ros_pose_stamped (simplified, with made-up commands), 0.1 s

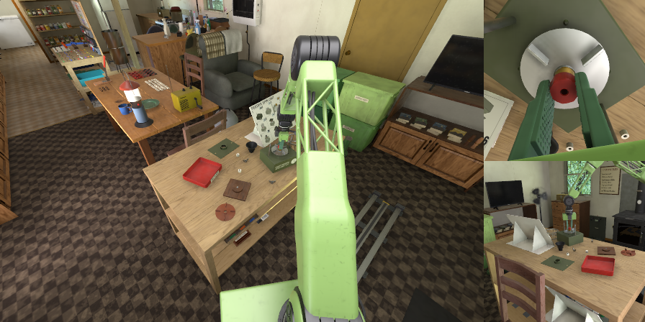R 930 -185 119, 0 0 -100, -99 15 0, 24. Base. Head -8 43. Camera 22 183 892, 72 -10 -68, -14 -99 0
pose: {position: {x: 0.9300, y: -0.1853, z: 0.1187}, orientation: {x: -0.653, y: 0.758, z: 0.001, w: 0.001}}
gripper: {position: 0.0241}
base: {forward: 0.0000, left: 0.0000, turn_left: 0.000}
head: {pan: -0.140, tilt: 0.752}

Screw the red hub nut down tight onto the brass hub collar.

pose: {position: {x: 0.9300, y: -0.1854, z: 0.1189}, orientation: {x: -0.511, y: 0.859, z: 0.001, w: 0.001}}
gripper: {position: 0.0184}
head: {pan: -0.142, tilt: 0.751}
